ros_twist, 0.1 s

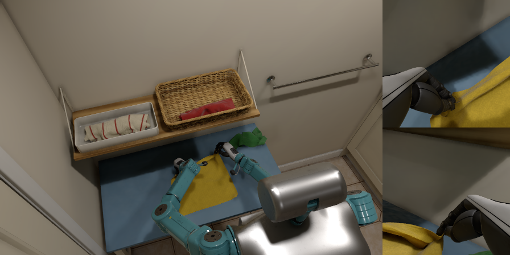R 648 21 50, 51 51 -69, 78 4 62, 0, tips 9 51 121, 20 40 122, 3 57 129. L 589 237 30, 0 0 -100, -91 -42 0, 0, tips 15 -43 125, 22 -49 125, 4 -46 125. Base. Camera -164 346 1386, 60 -14 -79, -27 -96 -3

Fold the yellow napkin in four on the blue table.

right_twist: {linear: {x: -0.004, y: 0.001, z: 0.009}, angular: {x: 0.00, y: 0.00, z: 0.00}}
right_gripper: {position: 0.000}
right_thumb: {thumb_x: 0.000, thumb_y: 0.000, thumb_z: 0.000}
right_index: {index_x: 0.000, index_y: 0.000, index_z: 0.000}
right_middle: {middle_x: 0.000, middle_y: 0.000, middle_z: 0.000}
left_twist: {linear: {x: 0.002, y: 0.012, z: 0.015}, angular: {x: 0.00, y: 0.00, z: -0.29}}
left_gripper: {position: 0.000}
left_thumb: {thumb_x: 0.000, thumb_y: 0.000, thumb_z: 0.000}
left_index: {index_x: 0.000, index_y: 0.000, index_z: 0.000}
left_middle: {middle_x: 0.000, middle_y: 0.000, middle_z: 0.000}
cmd_vel: {linear: {x: 0.000, y: 0.000}, angular: {z: 0.00}}
